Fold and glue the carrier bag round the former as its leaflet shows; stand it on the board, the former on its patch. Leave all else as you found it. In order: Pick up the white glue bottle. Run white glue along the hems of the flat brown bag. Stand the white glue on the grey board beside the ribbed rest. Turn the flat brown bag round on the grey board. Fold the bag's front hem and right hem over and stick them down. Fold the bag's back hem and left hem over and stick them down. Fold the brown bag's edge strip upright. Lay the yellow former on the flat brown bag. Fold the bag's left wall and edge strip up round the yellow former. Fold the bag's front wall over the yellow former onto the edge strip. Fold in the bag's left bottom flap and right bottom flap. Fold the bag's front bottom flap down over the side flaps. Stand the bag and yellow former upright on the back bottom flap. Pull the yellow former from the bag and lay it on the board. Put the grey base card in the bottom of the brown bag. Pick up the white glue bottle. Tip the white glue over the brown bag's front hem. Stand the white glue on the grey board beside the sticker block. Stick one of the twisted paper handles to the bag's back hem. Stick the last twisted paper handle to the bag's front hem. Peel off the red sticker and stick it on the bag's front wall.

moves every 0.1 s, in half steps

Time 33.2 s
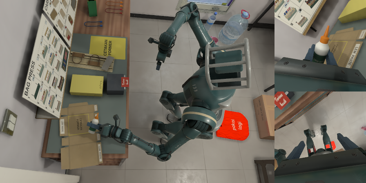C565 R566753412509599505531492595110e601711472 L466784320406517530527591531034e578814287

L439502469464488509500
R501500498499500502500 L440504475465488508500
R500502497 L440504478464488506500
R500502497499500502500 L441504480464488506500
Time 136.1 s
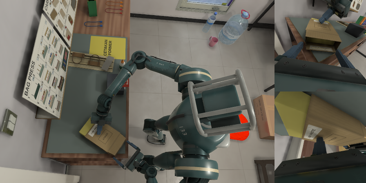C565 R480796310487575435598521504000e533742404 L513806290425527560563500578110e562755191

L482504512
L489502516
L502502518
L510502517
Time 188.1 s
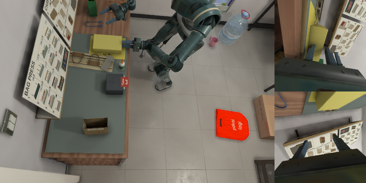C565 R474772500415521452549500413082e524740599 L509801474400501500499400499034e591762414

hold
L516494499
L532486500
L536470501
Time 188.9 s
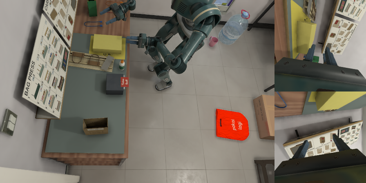C565 R474772500415520452549500413082e524740599 L517788474400501500499400499034e594757409

hold
hold
hold
R502496504 L489496502492496487500
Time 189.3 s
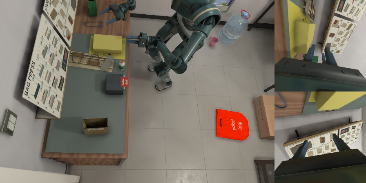C565 R474772500415521452549500413082e524740599 L517787473400502500498400500034e595756408

R503494510502500501500 L477494501485492472500
R502492511503500500500 L471492499482492466500
R504494508503500500500 L472494495484492464503
R503494507503500500500 L469496488484494464500
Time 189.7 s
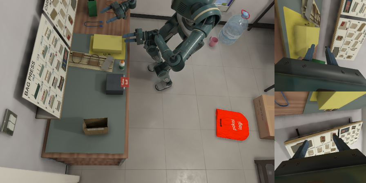C565 R475770501415521452549501413082e524739601 L511785473404525492474404511037e589750409

R503496507 L466498486482494463505e464448506
R503494507502500501500 L463500479482494463500e464446509
R503494507502500501500 L462502474485494462505e469448510
R501496506 L461506468486496461500
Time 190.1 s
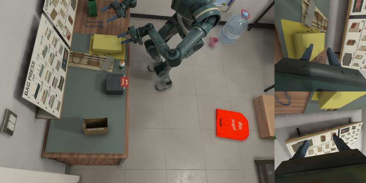C565 R475769503415522453549503413082e524738602 L504786468414548485449416521047e582740410

R502496504503500500500 L461506465486496461506
L460510460488496462500
L459512457488498462504
L460512452488498462500
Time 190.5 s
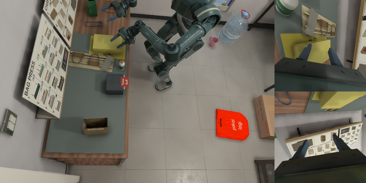C565 R476769503415522453549503413082e524738603 L495788459430568478428436527057e577731413

L461514451488498462506
R498502499 L463518448490500461500
L465520446490500461505
R499504494497500500500 L469522444491500460500
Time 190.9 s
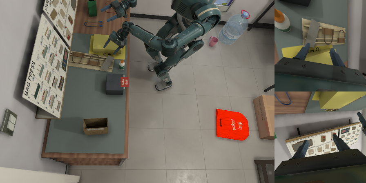C565 R475769503415522453549503413082e524738602 L487792448452583472414460531068e572727418

R497506493 L474524443491502460500
R497508490496500499500 L480528442493502461500
R495506489 L489532443496502461500
R495508487496500499500e496502485 L497532449496502463500
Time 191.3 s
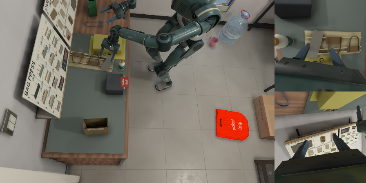C565 R475770501415521452549501413082e524739601 L484798437477592469406488533068e566729427

R495510487 L507530456499502467500
R497508490497500500500 L507520473499500480500
hold
hold
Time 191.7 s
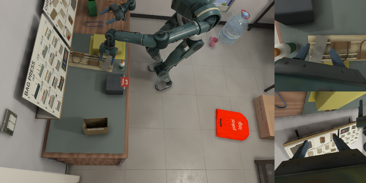C565 R474772499415520452549499413082e523740599 L485801432488594469406499533068e563732434

hold
hold
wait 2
L498498499
hold
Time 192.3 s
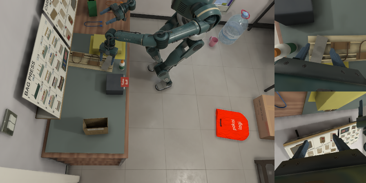C565 R474772500415520452549499413082e523740599 L485801432488594469406499533068e563732434

hold
hold
L504520508500500500497
L507538515500498500500
L505544513500498500497
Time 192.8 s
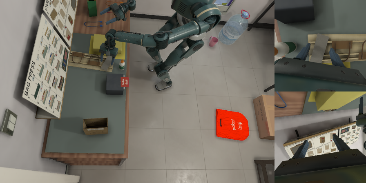C565 R474772500414520452549499413082e523740599 L485805434488594469406499533065e563734435

L501532506498500499497
L500518500
L502506501500500500500
L500500500
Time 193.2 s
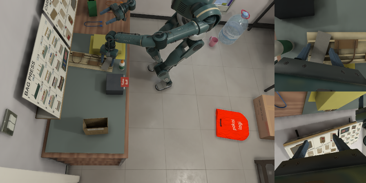C565 R474772500414520452549499413082e523740599 L486809434489594468405500533062e562736436

L500500500500500500497
hold
L500500500500500500497
hold
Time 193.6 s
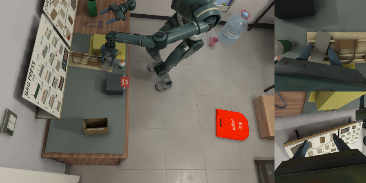C565 R474772500415520452549499413082e523740599 L486809434489594468405500533056e562736436

L500500500500500500497
hold
L500500500500500500497
hold
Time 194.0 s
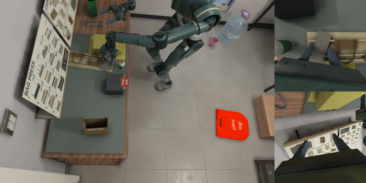C565 R474772500415520452549499413082e523740599 L486809434489594468405499533050e562736436

L500500500500500500497
hold
L500500500500500500497
hold
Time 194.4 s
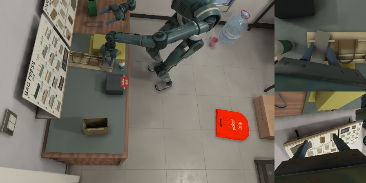C565 R474772500415520452549499413082e523740599 L486809434488594468405499533045e562736436

L500500500500500500497
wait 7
L500482500
L500464500
L500452500e503470485
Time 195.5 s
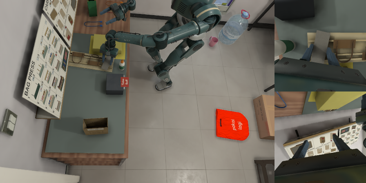C565 R474772500415520452549499413082e523740599 L485806434488594468405499533044e563735435

R501496498498498499500 L500454500502500501500e503468485
R508482489488492496500 L493452500508500513500
R518468474477484494493 L487448501514498525500
R527458458472480490500 L486436500518498530500
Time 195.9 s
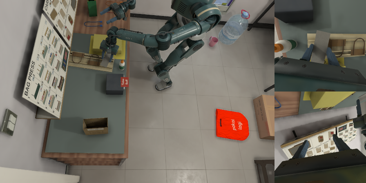C565 R476768497418518446553491416081e524740600 L484796434480594473406489532044e566728428

R529450445474478489479 L486424500520500531500
R528444432474478489500 L487412498519500533500
R531444421475476487480 L492406494517498531500e545464446
R532444415476476486500 L495400494517498531500e544466451
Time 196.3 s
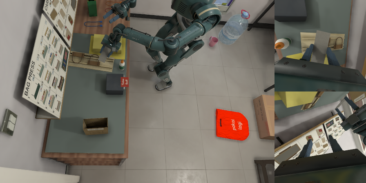C565 R482757484429513431564471429051e523739597 L481778434459590485411464528044e574722416

R532444413476478486480 L497398493517500531500e544470455
R529444410478478487500 L499398492514500532500e550476457
R527452409479476485489 L500404490513500534500e546480462
R522456416480476483500 L501412491513500534500
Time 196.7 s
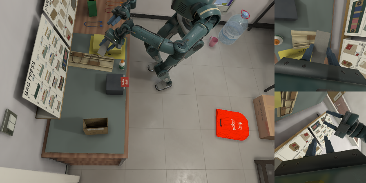C565 R488746465443507418571454446026e520738585 L481757432439579493422441523044e584716407

R521466424483476483500 L504424491513498531500
R514482439484476484500 L507444490511498532500
R506492453486478485500 L507462493510500531500
R501500474491486489500 L507482497506500519500
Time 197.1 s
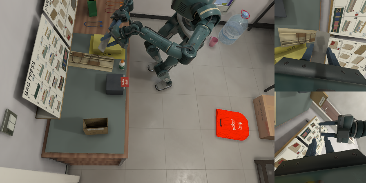C565 R491741452458503409571440465026e520740577 L482744430422563499438423516044e593717401

L503494500
R500500500
L500502500500500500500
hold
